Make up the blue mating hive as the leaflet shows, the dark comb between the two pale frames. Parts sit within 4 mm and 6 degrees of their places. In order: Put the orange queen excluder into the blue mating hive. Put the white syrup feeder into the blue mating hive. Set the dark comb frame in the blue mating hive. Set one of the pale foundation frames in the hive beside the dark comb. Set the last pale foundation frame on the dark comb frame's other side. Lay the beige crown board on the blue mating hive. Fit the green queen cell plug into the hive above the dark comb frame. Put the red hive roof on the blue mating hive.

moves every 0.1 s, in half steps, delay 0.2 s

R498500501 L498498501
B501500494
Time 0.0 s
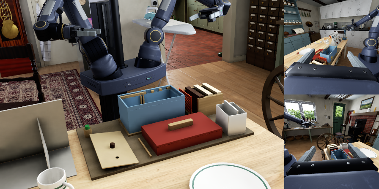C523 R448552556600509497498490400110e399506624 L567554616432510427429513569110e551513701

B504499479
L500500500 B508498462
B510497452
B509498456
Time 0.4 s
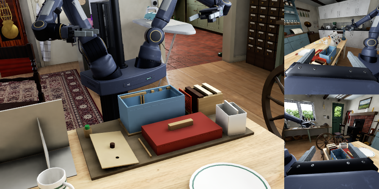C523 R443552555599509492493490401110e398506626 L565554609428510431432513572110e554513695

R499498503 B506498469
hold
hold
hold
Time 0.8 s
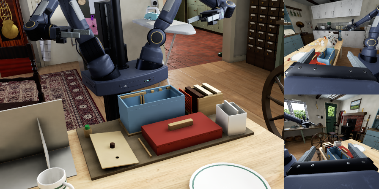C523 R434552554598509483484491402110e395506629 L561554597422510438439513578110e557513684

hold
hold
hold
hold
R501502493502504504460 L496506491504496498460
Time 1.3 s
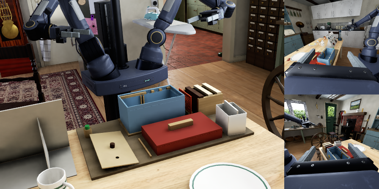C523 R434552555598509483484490402110e395506629 L561554598422510438439513578110e557513684

R505506481503510507460 L491516475509492496460
R505508463507520512460 L484528454517486490460
R507510451509528516500 L479540437523480488460
R502510449511534519500 L478552425526476484460
R498508455511536519460 L476560421526474484460
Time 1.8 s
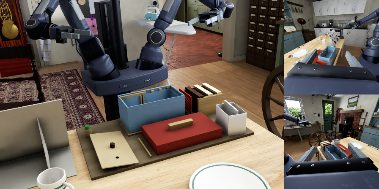C523 R435553549595516474475493403106e395506632 L559558591428519434434509575082e556512683

R496504460510538517460 L474570417526472484466
R493502468508536518470 L474576415524470485500
R493502475505536517500 L474580417520470485500
R493504475504538518500 L473582418518468486500
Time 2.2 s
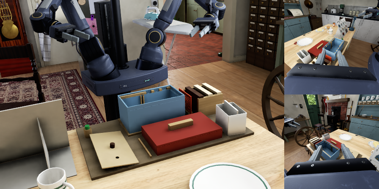C523 R435555540583531453453495412049e395507640 L554571574443538427422504563026e558513679

R496508476503538516500 L472582421517466484500
R496510476500538515500 L468578427515466485500
R498514475498538514500 L461574432511464484500
R499516474498540514500 L461568441509462485500
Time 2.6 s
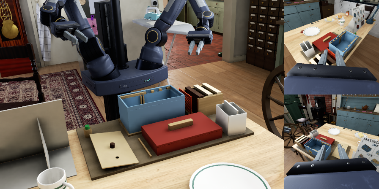C523 R434556535567541437435491425040e397508647 L549586559462551423412506547026e562515671

R501522473497540512500 L462556458510460489500
R502528471494540511500 L463548470512460493500
R502536471493540510500 L468538486514460496500
R500540471494540507500 L476528500513462501500
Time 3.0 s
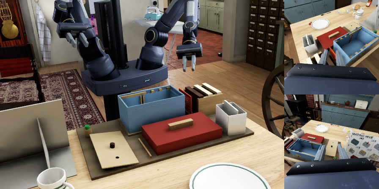C523 R434560529542545421418483446040e402508649 L542600547487559420404512524026e563519655

R499546472496540502500 L483520510515464504500
R495550474501540497500 L489514514517466508500
R492556473504540494500 L492510512516466512500
R491560474510538493500 L497506512517466514500
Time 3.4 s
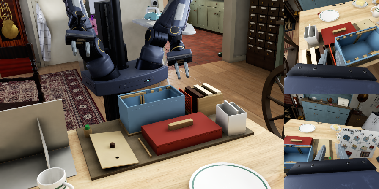C523 R435568523517544412407477471040e404505640 L536606545508567426401510498026e555517644

R494562472514536492500 L500504511519468513500
R495562474517534490500 L500504511519472513500
R498560475519532489500 L500504511516480511500
R498556475521530488500 L500502509510488509500
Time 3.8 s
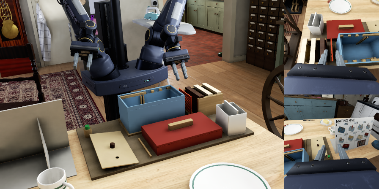C523 R433583516492551414401484499040e400505613 L536608548519578440404503473026e551516640

R499554474524530489500
R500552476525528491500 L501500502503498501500
R502546479525528491500 L501500502
R500540480525528491500
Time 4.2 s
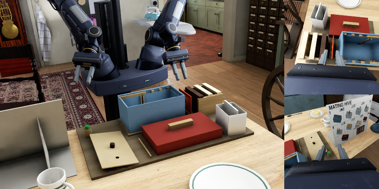C523 R433593511481563425402490516040e398509598 L535609549519583447406500466026e551516639

R500534485525528491500
R499528487523526492500
R501518493517520495500
R501510497514512496500
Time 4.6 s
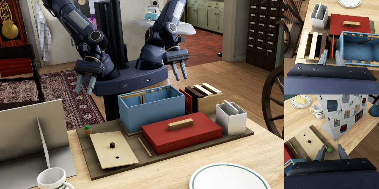C523 R433603506471578445407491536040e400517581 L536609549520583448406500466026e551517639

R501504502
R501500502502502499500
hold
hold
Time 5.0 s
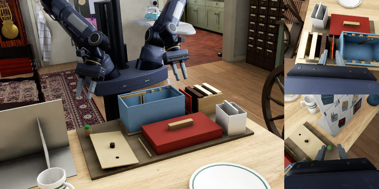C523 R434606505469583454410490542040e400519578 L536609549519583448406500466026e551517639

R499498503
hold
R497496503 L500498504
hold
hold
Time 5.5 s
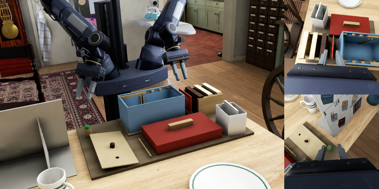C523 R433606505469583454410490543040e400519578 L536609549519583448406500466026e551517639

hold
L501510493
L503524481
R499498503 L506542469
L507552462498502501500
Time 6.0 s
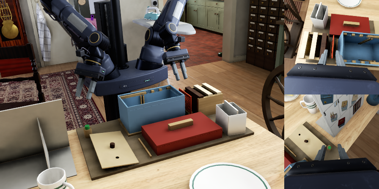C523 R433605506469583454410490543040e400519579 L536610548519583448406500466026e551518636

L508550468
L507542477
L507528486500500500500
L505522491500500500474
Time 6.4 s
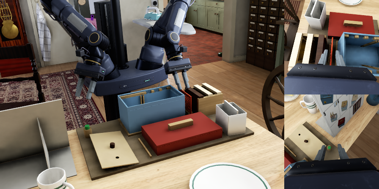C523 R433605505469583454410490543040e400518579 L537620540519583447406500466026e552524627

L502514495
L502506499
L501500502
hold
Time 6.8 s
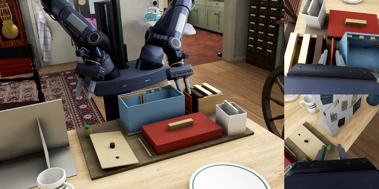C523 R433605506469583454410490543040e400518579 L538625538519583447406500466012e552526624

hold
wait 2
L499482503
L499462503
L501430502
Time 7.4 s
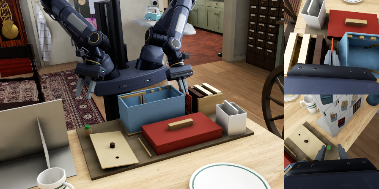C523 R433605506469583454410490543040e400518579 L538624538519583447406500466003e552526625

L499406503
L494390501
L485388496
R501498502 L465396489497500499500
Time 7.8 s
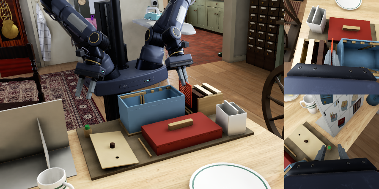C523 R433605506469583454410490543040e400518579 L538607538519583447406500466003e552520633

L444410483
L420436476495500498500
L405466472492500497500
L394488468492500497500
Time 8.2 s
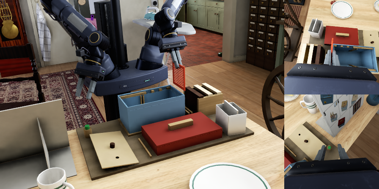C523 R433605506469583454410490543040e400518579 L527588535519582446406500466003e547517635

L394502468492500497500
L396508467492500497500
L402510471493500499500
L430516481496500500500
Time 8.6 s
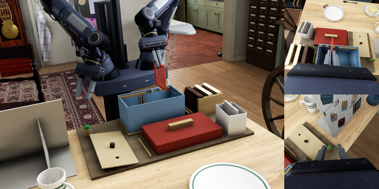C523 R433605505469583454410490543040e400518579 L505588528521578442406500466003e535519624

L461520491
L486514498497500499500
hold
hold
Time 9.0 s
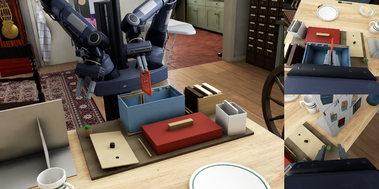C523 R433605505469583454410490543040e400518579 L495592525522577440406500466003e528521618

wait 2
L499506503
L498516505
L498524505
L501526506
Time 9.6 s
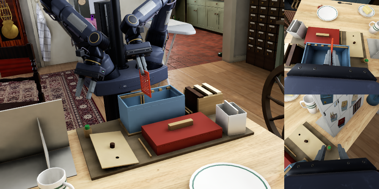C523 R433605506469583454410490543040e400518579 L495592525522577440406500466003e528521618

L503528501505500502500
L503530497511500504500
L504532494513502505500
L504538494513502505500
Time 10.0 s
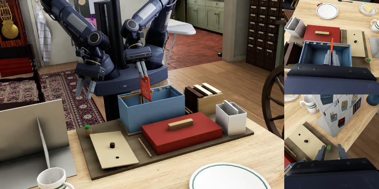C523 R433605506469583454410490543040e400518579 L495598525521578441406500466003e528524615

L503550497511500504500
L502564499
L503572501
L503572503
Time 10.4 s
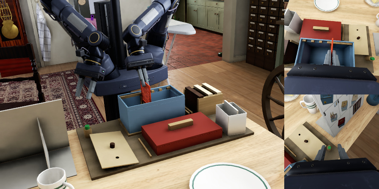C523 R433605506469583454410490543040e400518579 L495608523519583448406500467003e528529610

L501554502
L499534503
L499512503
hold
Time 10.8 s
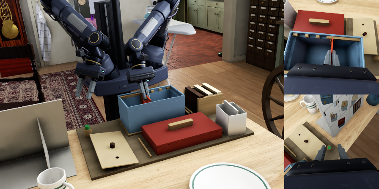C523 R433605505469583454410490543040e400518579 L495621523519583448406500467003e527533606

hold
hold
L502500504500500500518
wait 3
L501498502
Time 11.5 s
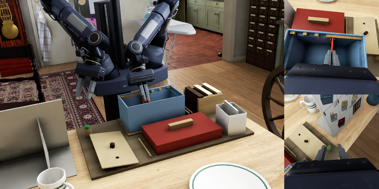C523 R433605506469583454410490543040e400518579 L495622523519583447406500467003e527533606

hold
L501490502
L501476502
L509460500
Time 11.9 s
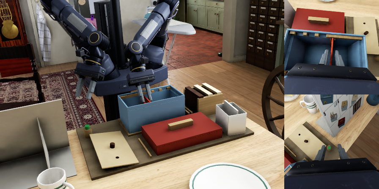C523 R433605506469583454410490543040e400518579 L495622523519583448406500467021e527533606

L524450496498500501500
L552456490498502501506
L580472484497504499500
L600486478497506499500
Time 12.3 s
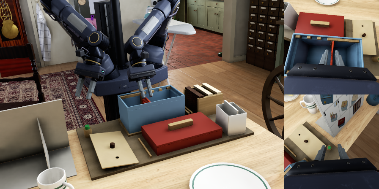C523 R433605506469583454410490543040e400518579 L498614522519583447406500467021e531530610

L606492477497506499500
L608496476497506499500
L604496478497506499500
L608496476496504500500
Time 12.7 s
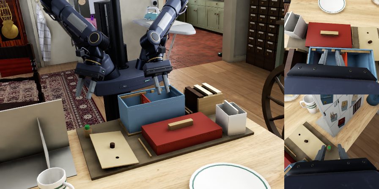C523 R433605505469583454410490543040e400518579 L518612517517582445404500470027e543532613

L608498476496504500500
L603498476497506499500
L604498478497506499500
L608498476497506499500
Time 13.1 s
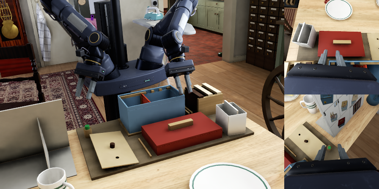C523 R433605506469583454410490543040e400518579 L540611512515581443403500474027e554537615

L604498478497504499500
L606502477496504500500
L596508480496506500500
L576516484
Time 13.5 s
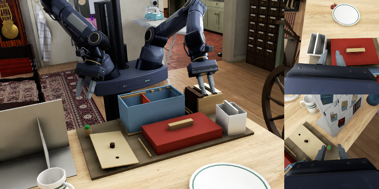C523 R433605506469583454410490543040e400518579 L562611506514580441403500477027e564545616

L544522491
L516520497
hold
L501500502
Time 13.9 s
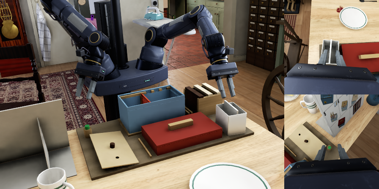C523 R433605506469583454410490543040e400518579 L575615503512579440402500480027e568552616

hold
hold
L500510496
L501522488500502500500
L502532486
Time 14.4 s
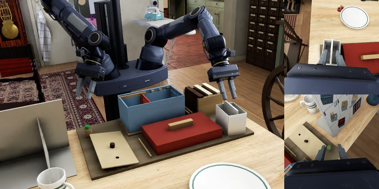C523 R433605506469583454410490543040e400518579 L576616503512579440402500480027e568553615

L503530488
L502526490
L501522493499500498472
L501514497
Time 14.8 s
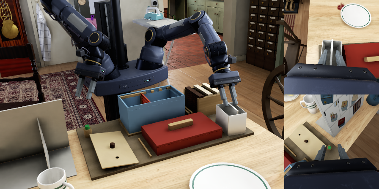C523 R433605506469583454410490543040e400518579 L576623500512579440402500481027e567559612

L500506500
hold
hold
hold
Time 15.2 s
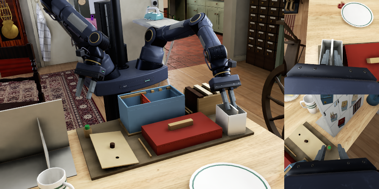C523 R433605506469583454410490543040e400518579 L576625499512579440402501481006e567561611

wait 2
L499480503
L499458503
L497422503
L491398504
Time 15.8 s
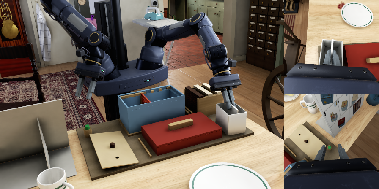C523 R433605506469583454410490543040e400518579 L576622499512579440402501481006e567559611

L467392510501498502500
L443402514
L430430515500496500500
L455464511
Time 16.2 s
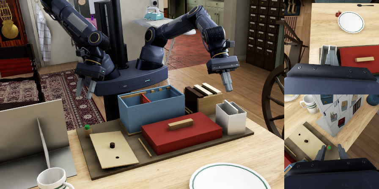C523 R433605506469583454410490543040e400518579 L572604500512579440402500480000e565552613

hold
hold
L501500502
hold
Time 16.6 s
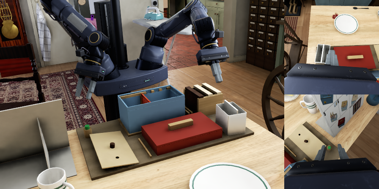C523 R433605505469583454410490543040e400518579 L565597501514579440402500478000e562544615

L499498503500500500528
hold
hold
hold
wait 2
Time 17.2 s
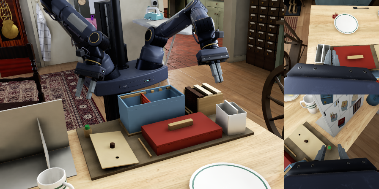C523 R433605506469583454410490543040e400518579 L565597501514579440402500478010e562545615

hold
hold
L506504504
L515516504
L530538504500502500500
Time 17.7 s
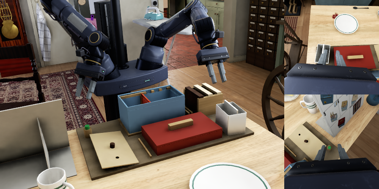C523 R433605506469583454410490543040e400518579 L565597501514579440402500478028e562545615

L545560504500504500500
L551574502
L542580497498502501500
L525574493
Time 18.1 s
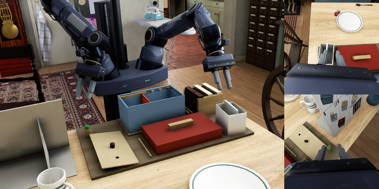C523 R433605506469583454410490543040e400518579 L573609502513579440402500480028e566551615

L511558495
L503544497
L501532497
L500522500500500500472
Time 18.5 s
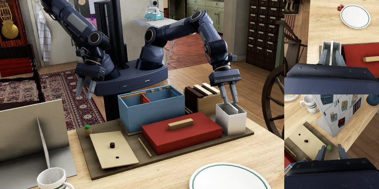C523 R433605506469583454410490543040e400518579 L577622500512579440402500481028e568559612

L501510502
hold
hold
hold
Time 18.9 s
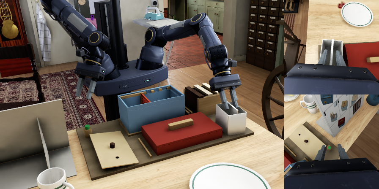C523 R433605506469583454410490543040e400518579 L577625500512579440402500481028e568561612

hold
hold
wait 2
L499480503
L499458503
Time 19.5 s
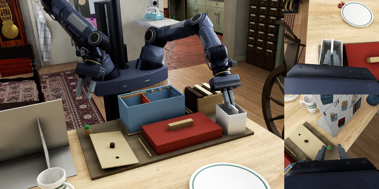C523 R433605506469583454410490543040e400518579 L577625500512579440402500481006e568561612

L496424502
L491398504
L468388507
L443400514500498500500
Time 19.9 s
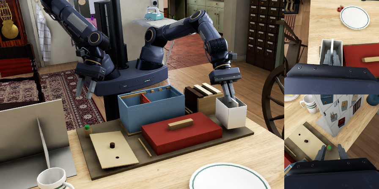C523 R433605506469583454410490543040e400518579 L576615500512579440402500481006e568558613

L416424517500496500500
L400440522500496500500
L389458525500496500500
L387470526500494500500
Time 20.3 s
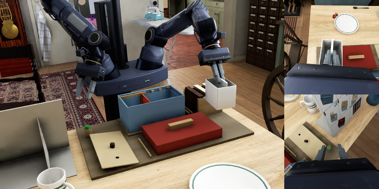C523 R433605506469583454410490543040e400518579 L560595503513579440402500479006e561542616

L384482525500494500500
L384488525500494500500
L385490527500496500500e442466493
L385492527500496500500
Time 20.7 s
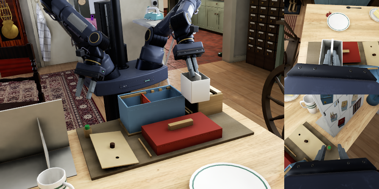C523 R433605506469583454410490543040e400518579 L537591508516579441403500474006e552533617

L385492527500494500500
L384494525500494500500
L384494525500496500500
L387494526500496500500
